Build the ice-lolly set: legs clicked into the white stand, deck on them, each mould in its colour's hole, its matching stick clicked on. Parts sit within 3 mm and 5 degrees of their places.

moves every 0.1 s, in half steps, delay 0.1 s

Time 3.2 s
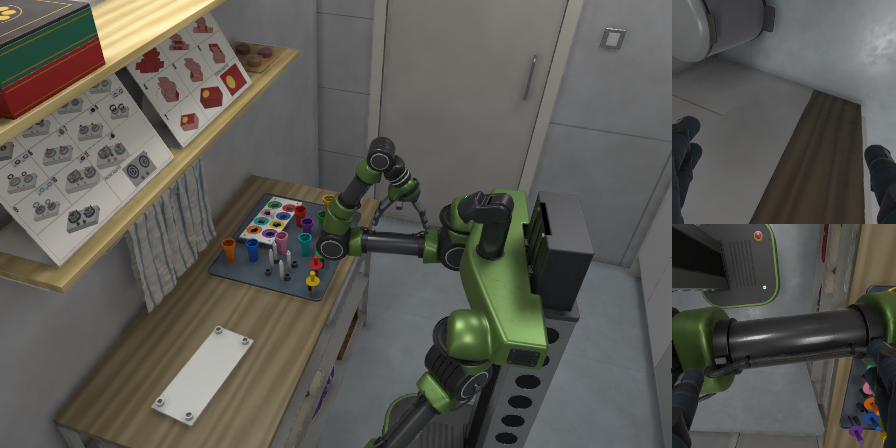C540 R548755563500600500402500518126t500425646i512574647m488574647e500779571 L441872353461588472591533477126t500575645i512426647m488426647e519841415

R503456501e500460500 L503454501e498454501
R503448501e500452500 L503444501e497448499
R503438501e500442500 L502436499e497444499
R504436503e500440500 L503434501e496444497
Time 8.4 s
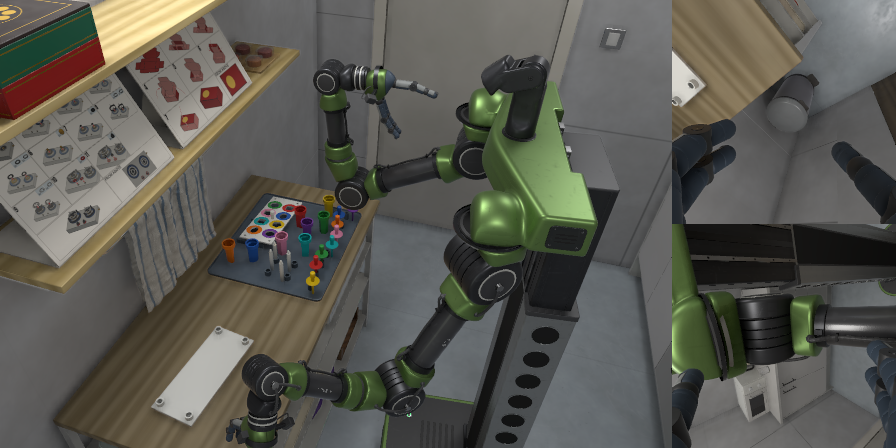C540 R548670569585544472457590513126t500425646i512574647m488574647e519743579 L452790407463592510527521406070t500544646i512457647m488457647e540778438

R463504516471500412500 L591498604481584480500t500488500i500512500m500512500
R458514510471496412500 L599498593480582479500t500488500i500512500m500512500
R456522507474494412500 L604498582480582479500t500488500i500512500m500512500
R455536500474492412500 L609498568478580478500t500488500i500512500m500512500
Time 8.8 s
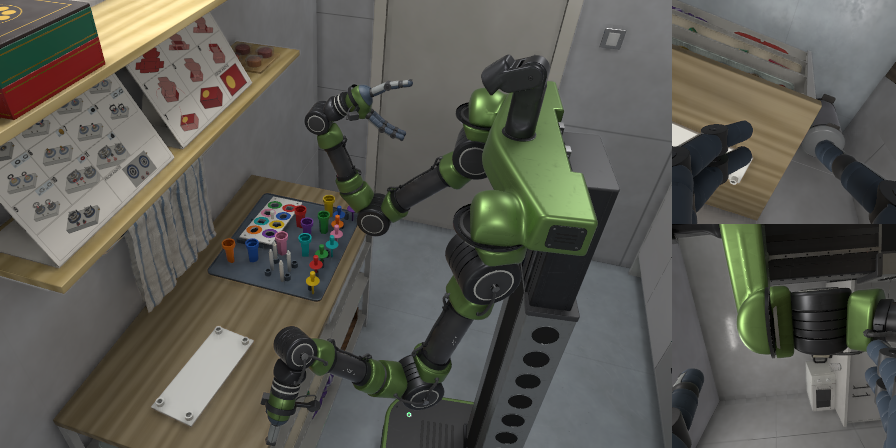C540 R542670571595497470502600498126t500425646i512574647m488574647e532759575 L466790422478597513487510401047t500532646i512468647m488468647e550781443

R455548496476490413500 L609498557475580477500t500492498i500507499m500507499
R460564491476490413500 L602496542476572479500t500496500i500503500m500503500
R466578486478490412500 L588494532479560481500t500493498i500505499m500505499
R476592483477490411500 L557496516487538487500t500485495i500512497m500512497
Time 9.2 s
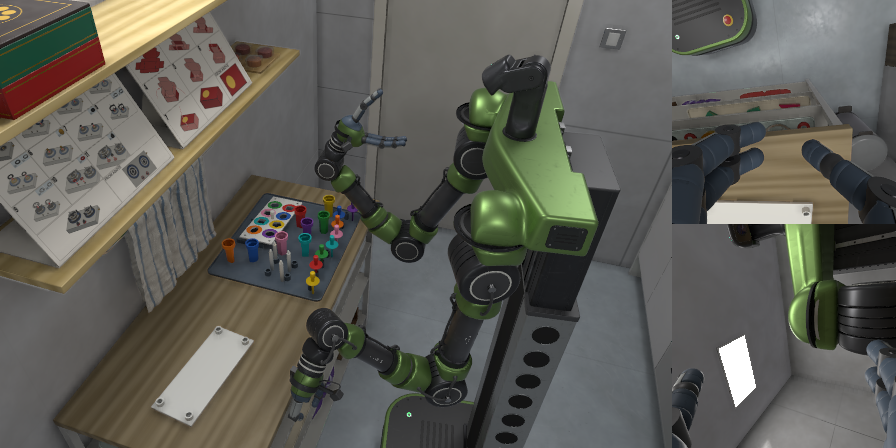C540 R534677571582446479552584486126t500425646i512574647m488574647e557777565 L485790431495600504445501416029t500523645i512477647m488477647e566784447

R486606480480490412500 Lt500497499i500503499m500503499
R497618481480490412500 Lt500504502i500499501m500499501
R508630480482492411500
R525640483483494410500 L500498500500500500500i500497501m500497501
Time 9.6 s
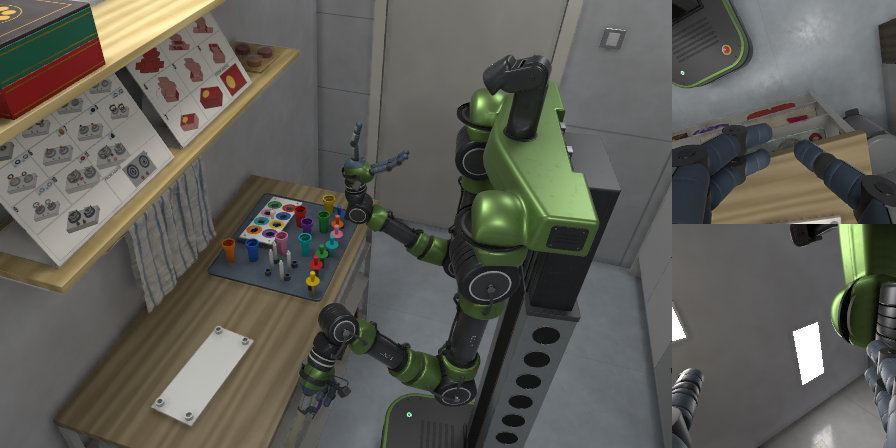C540 R530695568543410492588544482126t500425646i512574647m488574647e595784555 L490789433500600500435500424020t500519645i512481646m488481646e571784447

R540642486484496412500
R549632491487500421500 L503498501t500501500
R550610493488502437500
R534570496493502459500
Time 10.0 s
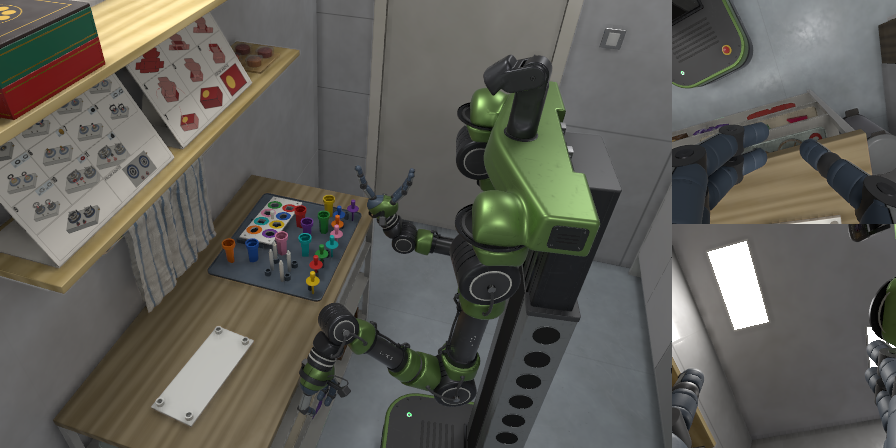C540 R535718566494400502598494482126t500425646i512574647m488574647e637773548 L490789433500600500435500424025t500522646i512479647m488479647e571784447

R517534498
hold
R501502502
hold
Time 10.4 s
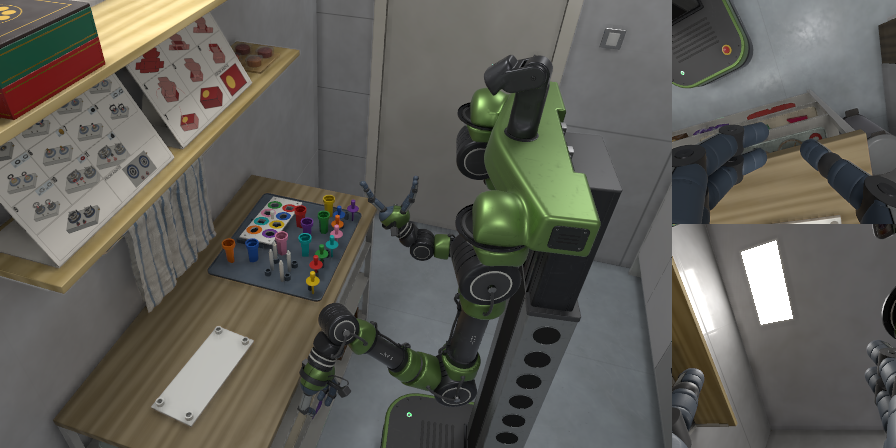C540 R538725566481402504596480482126t500425646i512574647m488574647e650764546 L490789433500600500435500424025t500522646i512479647m488479647e571784447

hold
hold
hold
hold
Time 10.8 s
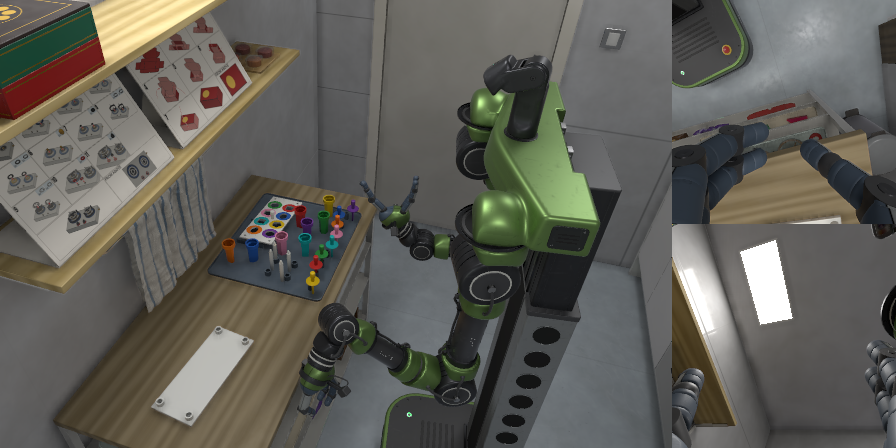C540 R538725566481402504596481482126t500425646i512574647m488574647e650764546 L490789433500600500435500424025t500522646i512479646m488479647e571784447

L503498501
R502498499
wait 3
B500500499
L500500500 B503497492
B508493479
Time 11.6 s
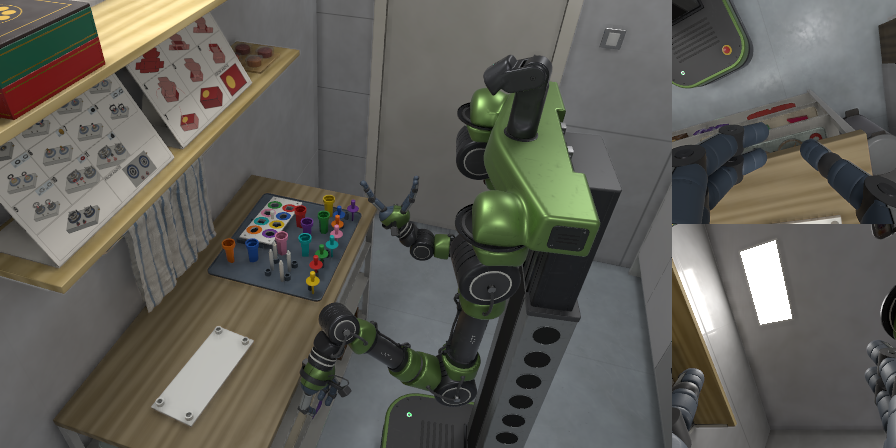C540 R538724566481402504596481482126t500425646i512574647m488574647e650764546 L490789433500600500435500424025t500522646i512479646m488479647e571784447

B513488463
B518483449
B522478437
B525475429
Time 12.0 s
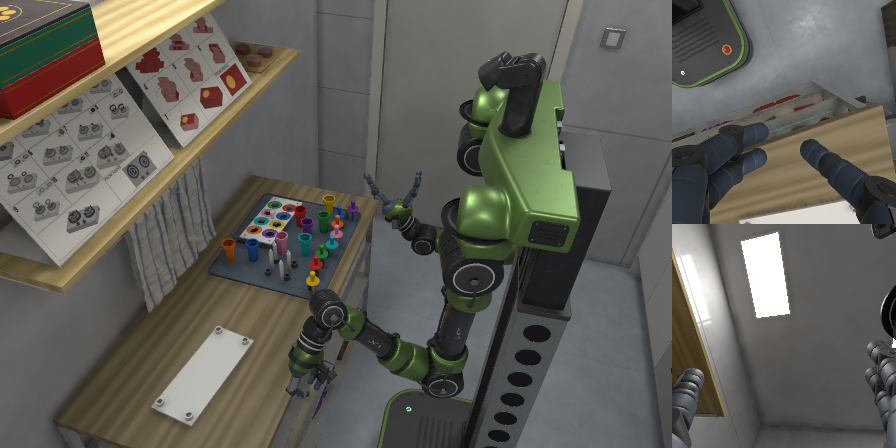C540 R541724576482402506594481473126t500425646i512574647m488574647e651764546 L481789448500600500429500430025t500522646i512479646m488479646e563784455

B526474424
B526474423
B525475425
B522477432
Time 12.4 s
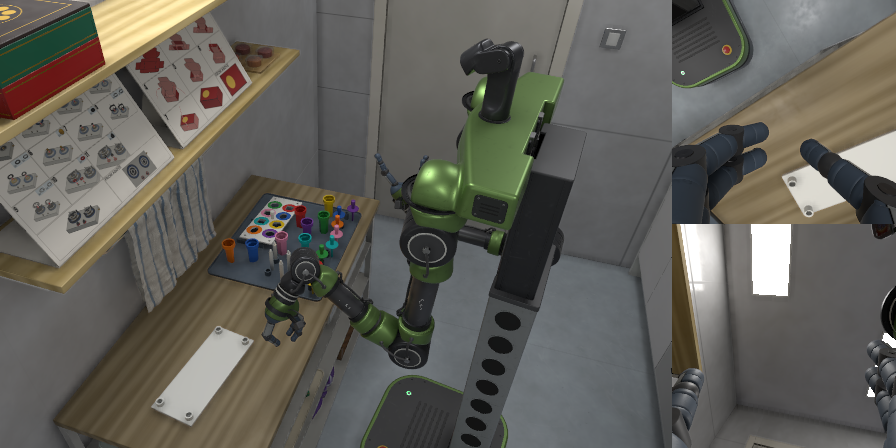C540 R551725600483402510587481454126t500425646i512574647m488574647e652764548 L465789487500600500416500447025t500522646i512479646m488479646e547784477

B519480441
B516485454
B511490469
B505495485
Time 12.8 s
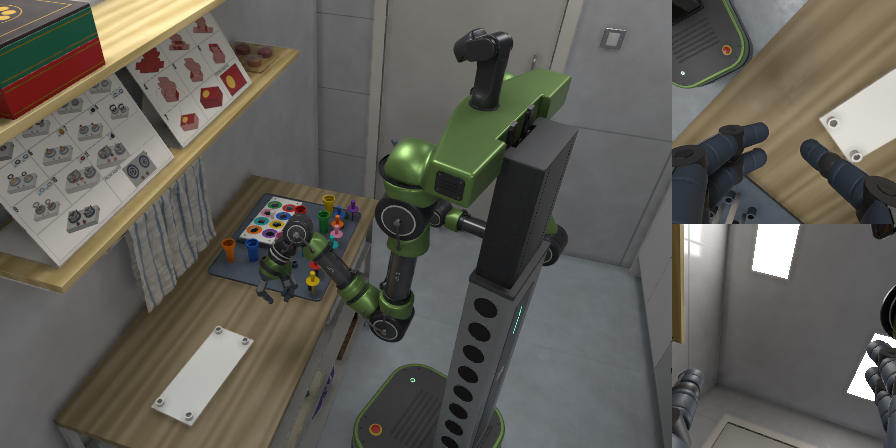C540 R563725618485402512577481440126t500425646i512574647m488574647e653764548 L459789521500600499408500462025t500522646i512479646m488479647e538784497

hold
hold
hold
hold
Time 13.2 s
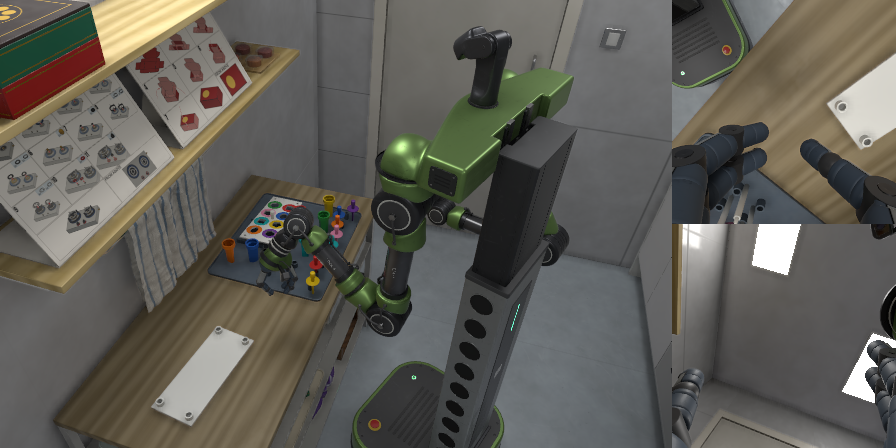C540 R565724620485402513576481438126t500425646i512574647m488574647e654764548 L459789526500600500407500464025t500522646i512479646m488479647e537784500

hold
hold
hold
hold
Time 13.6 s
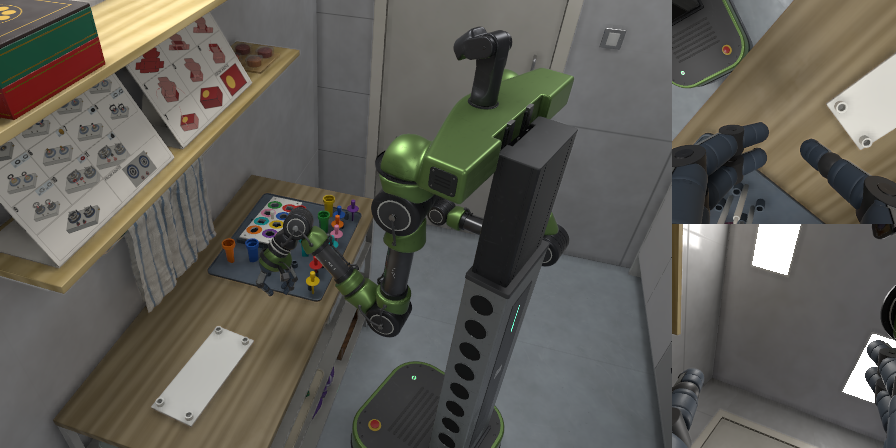C540 R565724620485402513576481438126t500425646i512574647m488574647e654764548 L459789526500600500407500464025t500522646i512479646m488479647e537784500

E501500
E514506
E542517
E576531
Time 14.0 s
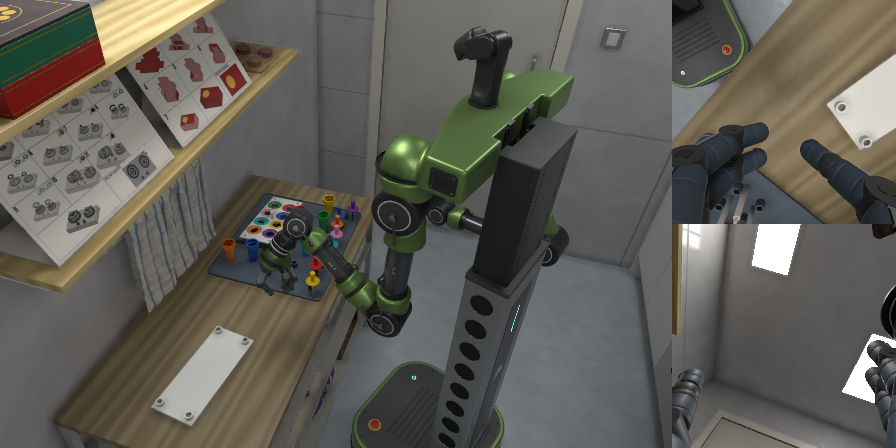C540 R565724620485402513576481438126t500425646i512574647m488574647e653764548 L459789526500600500407500464025t500522646i512479646m488479646e537784500

E603542
E613546
E602542
E572530
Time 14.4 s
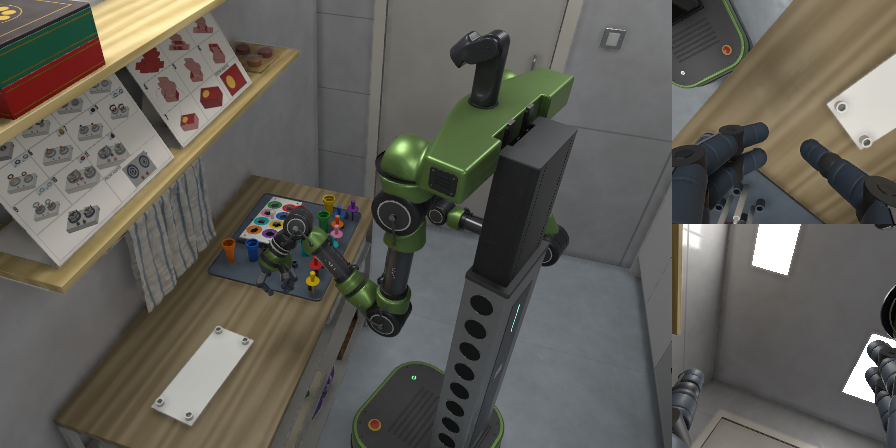C540 R565724620485402513576481438126t500425646i512574647m488574647e653764548 L459789526500600500407500464025t500522646i512479646m488479647e537784500

hold
hold
hold
hold
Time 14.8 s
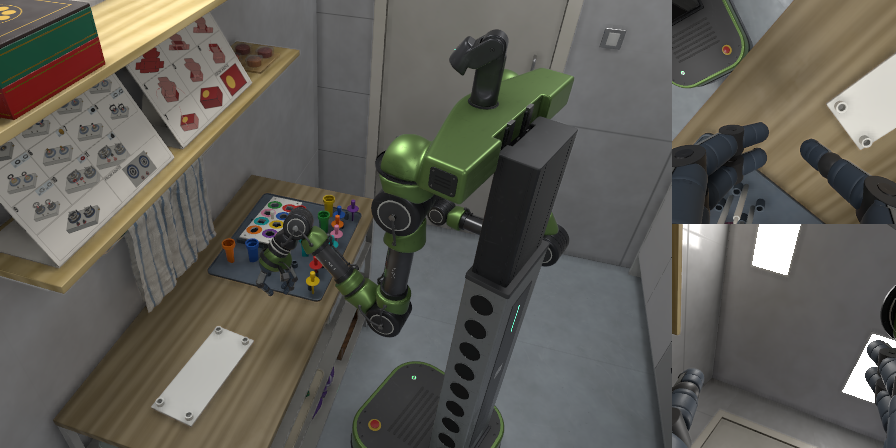C540 R565724620485402513576481438126t500425646i512574647m488574647e653764548 L459789526500600500407500464025t500522646i512479646m488479646e537784500

hold
hold
L498504524500504500500
L494510553500510500500
L491516589500516500500
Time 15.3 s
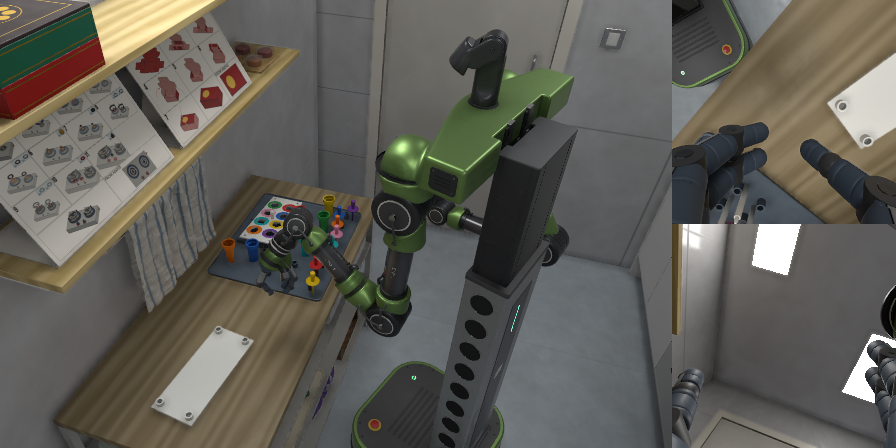C540 R565724620485402513576481438126t500425646i512574647m488574647e653764548 L459789528500600500406500465025t500522646i512479646m488479647e537784500

L488520611500520500500
L487522625500522500500
L486524629502524499500
L486524629503524501500
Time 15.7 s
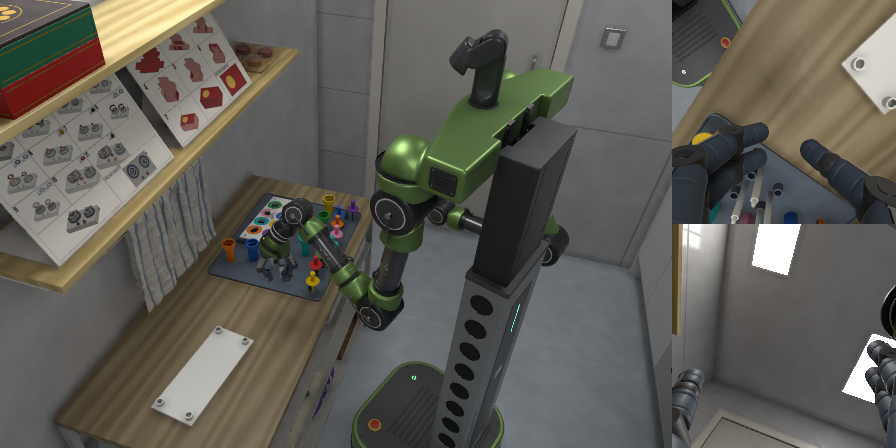C540 R565724620485402513576481438126t500425646i512574647m488574647e654764548 L457793546500600499403500476025t500522646i512479646m488479647e531784505

L486524629503524501500
L488522626503522501500
L488522622502522499500
L490518604502518499500
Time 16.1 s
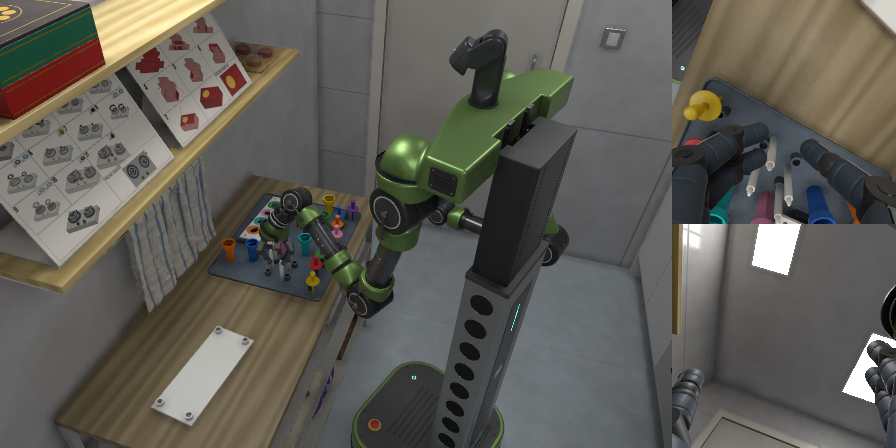C540 R565724620485402513576481438126t500425646i512574647m488574647e654764548 L454797569500600499400500490025t500522646i512479646m488479646e525782513

L492514582502516499500
L496508546
L499502520
hold
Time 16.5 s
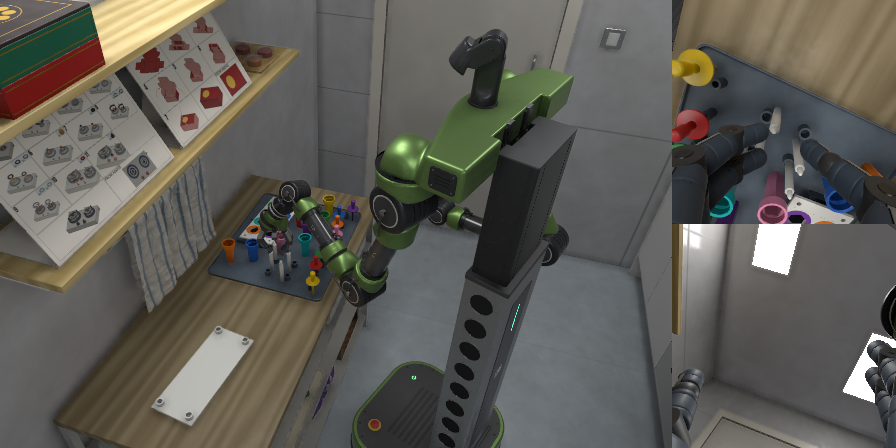C540 R565725620485402513576481438126t500425646i512574647m488574647e654764548 L453800582501600500400501498025t500522646i512479646m488479647e520779521

L501498497501500502500
hold
hold
L511516511500504500500
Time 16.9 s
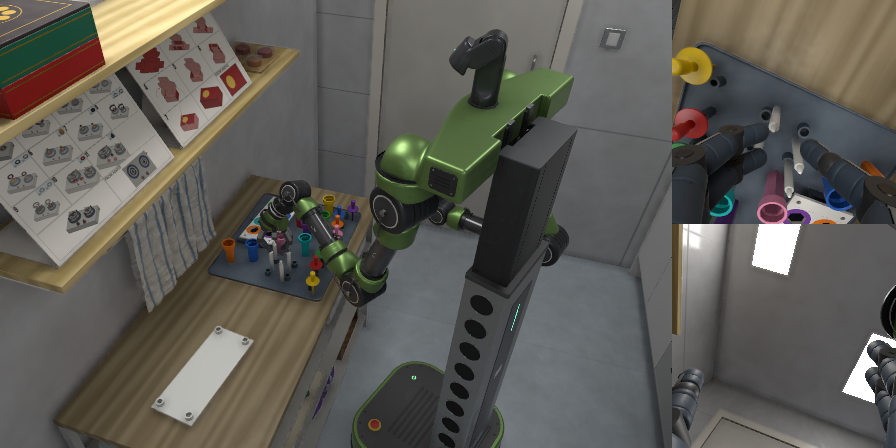C540 R565724620485402513576481438126t500425646i512574647m488574647e653764548 L453800582500600500400500499025t500522646i512479646m488479646e520779521

L518528521500506500500
L518528521500506500500
hold
L503504503502502499500
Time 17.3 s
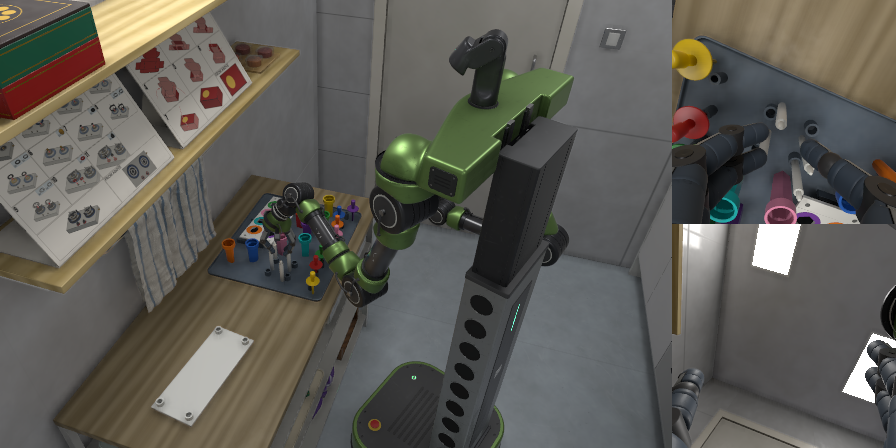C540 R565724620485402513576481438126t500425646i512574647m488574647e653764548 L455804585500600500400500501025t500522646i512479646m488479646e521780521

hold
hold
L501516497500500500500
L501534497
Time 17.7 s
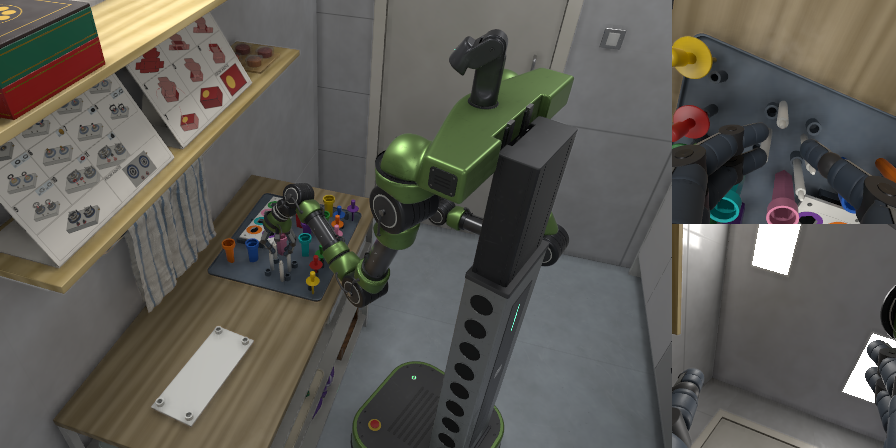C540 R565724620485402513576481438126t500425646i512574647m488574647e653764548 L455804585500600500400500502025t500522646i512479646m488479646e521780521

L500552496
L500556496t500497500i500503500m500503500
L501556497t500497499i500502500m500502500
L501554497t500498500i500502500m500502500
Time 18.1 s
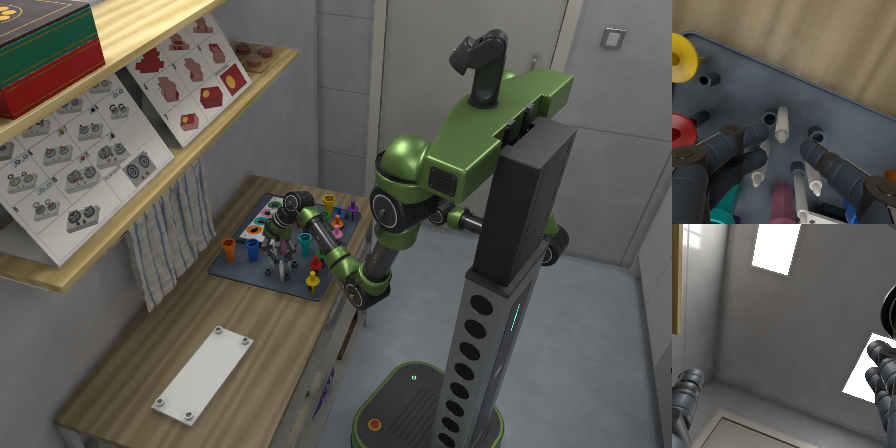C540 R565724620485402513576481438126t500425646i512574647m488574647e653764548 L455813585500600500400500502023t500521646i512480646m488480646e523780519

L502546499t500498500i500501500m500501500
L501536497t500501500i500499500m500499500
L502522499t500499500i500501500m500501500
Lt500501500
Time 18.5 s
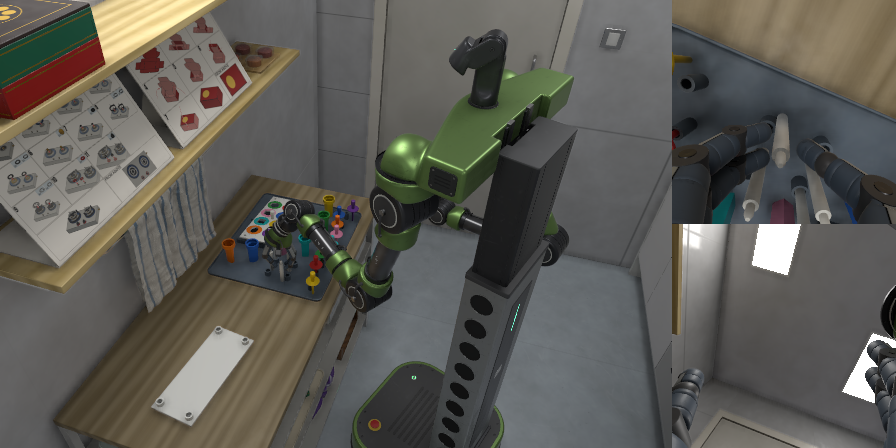C540 R565724620485402513576481438126t500425646i512574647m488574647e653764548 L455820585500600500400500502021t500519645i512481646m488481646e524781518

Lt500499500i500501500m500501500
Lt500496500i500504500m500504500
Lt500495500i500505500m500505500
Lt500495500
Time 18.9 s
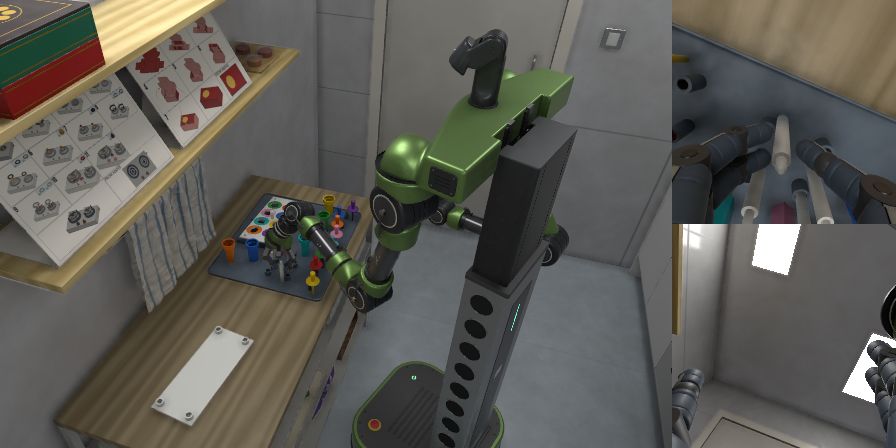C540 R565724620485402513576481438126t500425646i512574647m488574647e653764548 L455821585500600500400500502017t500517645i512483646m488483646e524781517

Lt500495500i500505500m500505500
Lt500495500i500505500m500505500
Lt500495500i500505500m500505500
Lt500495500i500505500m500505500
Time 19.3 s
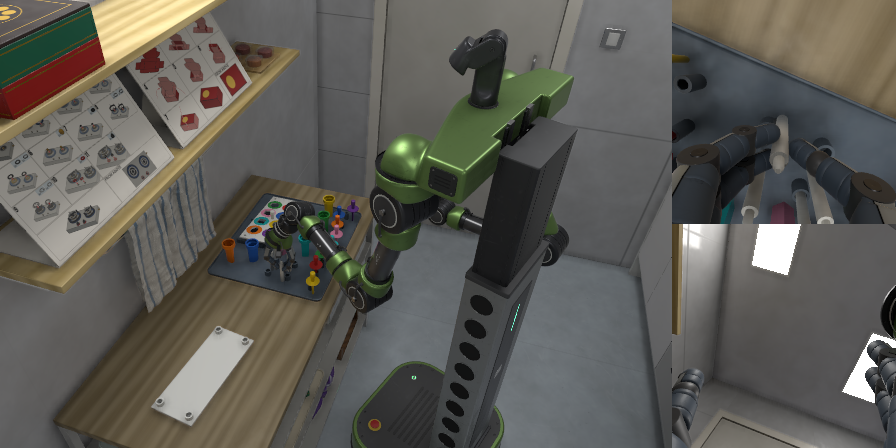C540 R565724620485402513576481438126t500425646i512574647m488574647e653764548 L455821585500600500400500502006t500512646i512489647m488489647e524781517

Lt500499500i500501500m500501500
Lt500498499i500501499m500502499
hold
hold
hold
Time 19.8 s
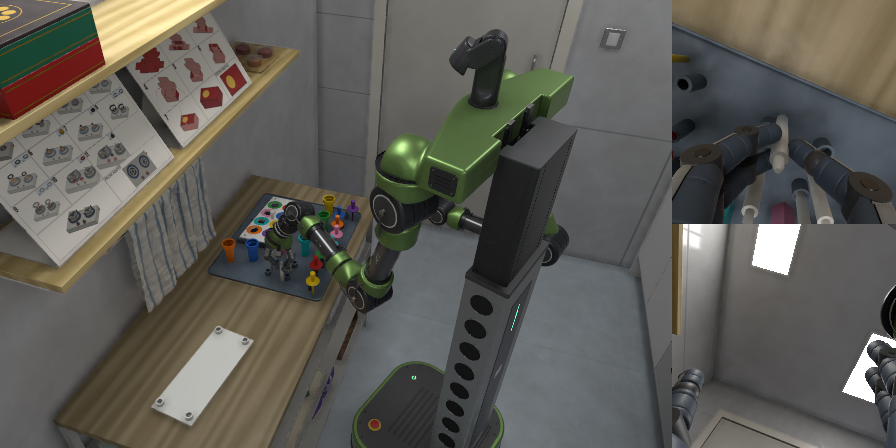C540 R565724620485402513576481438126t500425646i512574647m488574647e653764548 L455821585500600500400500502004t500511646i512490647m488490647e524781517

L499474498
L499446496
L494418489500498500500
L487410477500494500500
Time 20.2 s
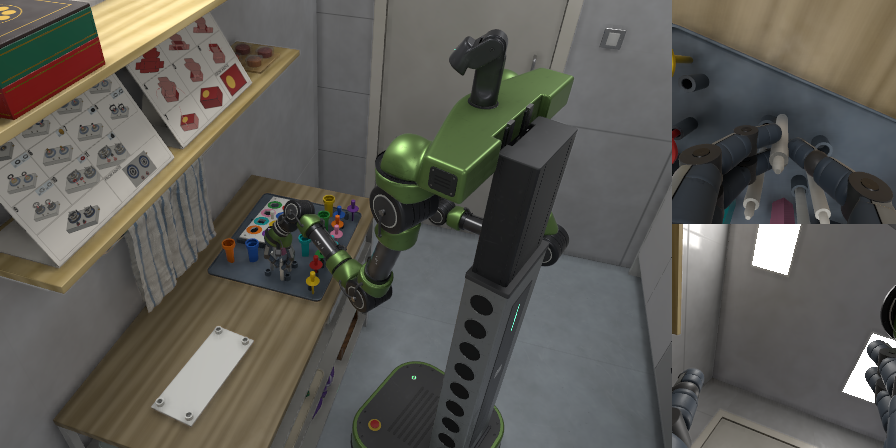C540 R565724620485402513576481438126t500425646i512574647m488574647e653764548 L455818585500600500400500502004t500511646i512489647m488490647e524781518

L471424451500488500500
L454446423500482500500
L441474400500476500500
L434490388500474500500
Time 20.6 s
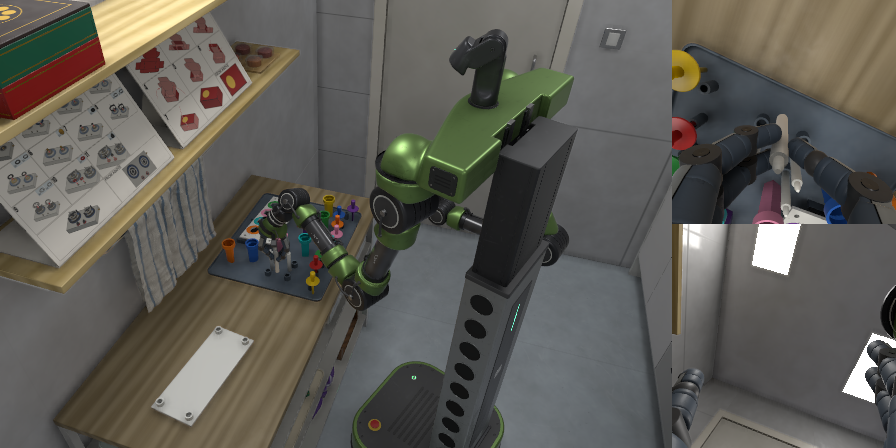C540 R565724620485402513576481438126t500425646i512574647m488574647e653764548 L450805578500600501400500496004t500511646i512489647m488489647e521780518

L430498383500472500500
L430502381500472500500
L430502383498472501500
L430504383498472501500
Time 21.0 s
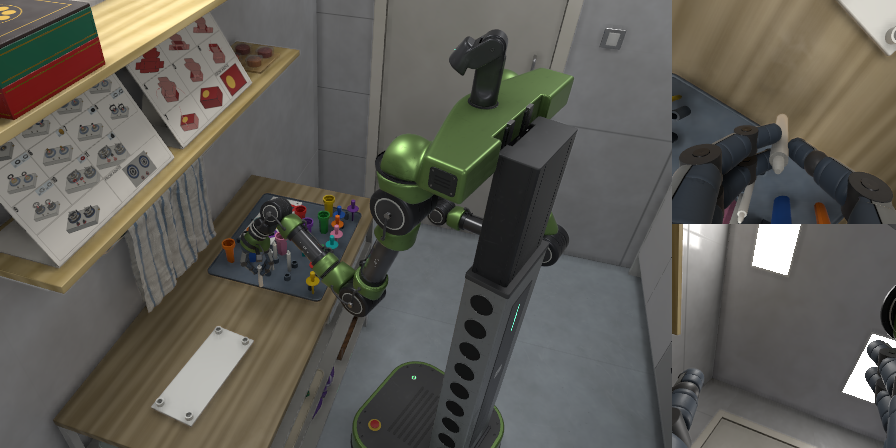C540 R565724620485402513576481438126t500425646i512574647m488574647e653764548 L437804556501600501402501478004t500511646i512489647m488490647e518781513

L429502384498472501500
L430502383500472500500
L430502383500474500500
L430502383498474501500
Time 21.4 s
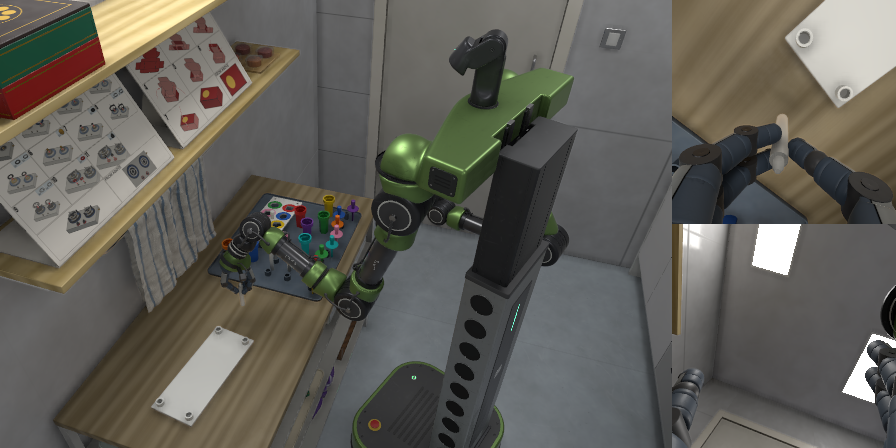C540 R565724620485402513576481438126t500425646i512574647m488574647e653764548 L426805539501600501407501464004t500511646i512489647m488490647e515780510

L430502383499472503500
L429500384499472503500
L430502383500472500500
L429500384500472500500
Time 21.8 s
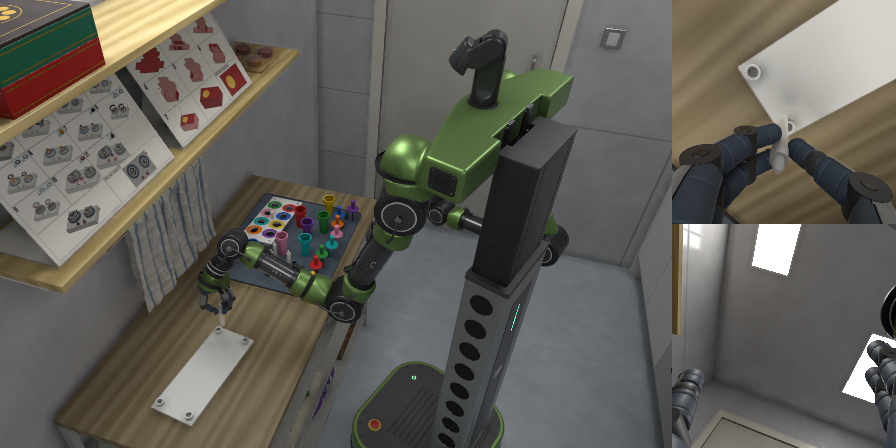C540 R565724620485402513576481438126t500425646i512574647m488574647e653764548 L414805519501600501414501450004t500511646i512489647m488490647e508779507

L430502383500472500500
L430502383498472501500
L430502383498472501500
L433500384498472501500
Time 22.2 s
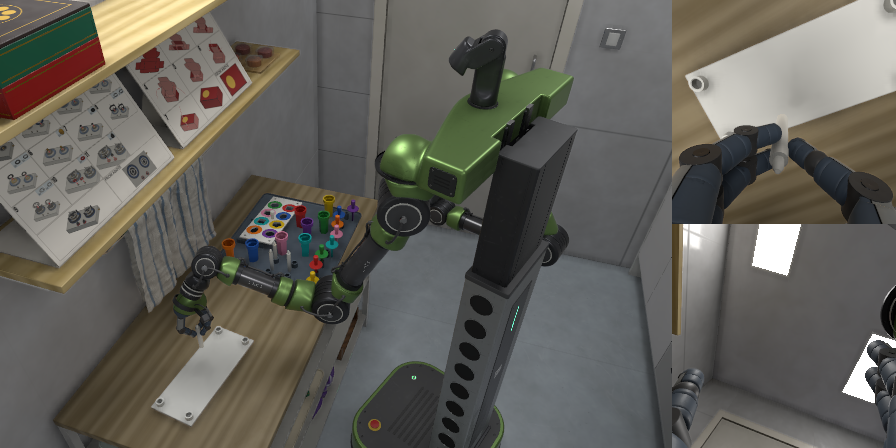C540 R565724620485402513576481438126t500425646i512574647m488574647e653764548 L400806497501600502424502435004t500511646i512489647m488490647e494773501

L431500385499472503500
L433500384501472502500
L431502385501474502500
L435506390500474500500
